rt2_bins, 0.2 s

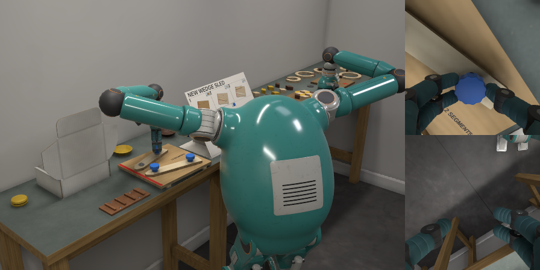R 318 -398 168, 0 0 -100, 0 100 0, 49, tips 0 -34 146, 12 32 147, -12 32 147. L 341 362 64, -1 0 -100, 99 -15 -1, 28, tips 0 22 145, 12 -23 146, -12 -23 146. Base. Camera -1369 654 865, 88 -25 -40, -28 -96 0

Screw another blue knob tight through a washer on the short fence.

0 128 128 128 128 128 128 156 128 128 128 128 128 128 128 128 128 128 127 128 128 128 37 228 128 128 128 128 128 128 128 128 128 128 128 128
